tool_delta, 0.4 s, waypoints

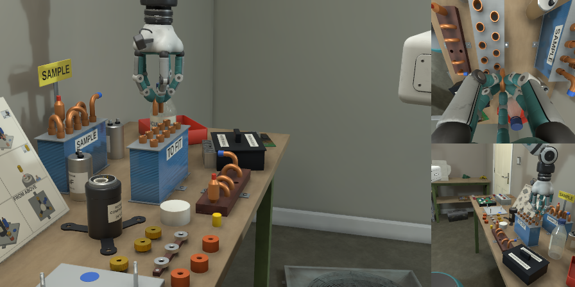R -121 229 1126, -3 100 -3, -35 2 94, 21, tips 0 -18 146, 15 -4 146, 7 10 147, -15 20 146, -12 -4 147. Base. Camera 414, 0 29 96, 100 -1 0

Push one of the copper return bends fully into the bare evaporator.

R500501522500500500485t500501500i494501497m497497498r502497499l506503497 B500500500
